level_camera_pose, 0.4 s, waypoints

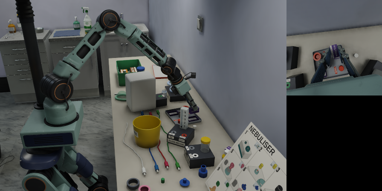R 247 701 1327, 49 86 17, 31 1 -95, 29. Base. Camera 793, -1 43 90, 100 2 0
R562675582549586517531501405029 B500500500

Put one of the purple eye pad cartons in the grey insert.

R561681581549586515530499405027
